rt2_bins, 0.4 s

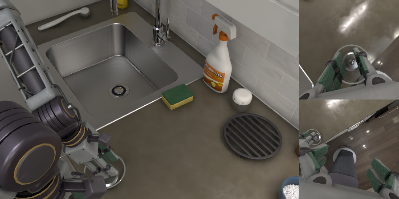R 506 41 1227, 0 0 -100, 0 -100 0, 112. L 481 312 980, 41 10 -91, 26 -97 1, 34. Camera 685 -127 1737, -13 67 -73, 98 19 0

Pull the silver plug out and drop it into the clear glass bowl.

0 128 128 128 128 128 128 0 107 124 185 129 128 128 61
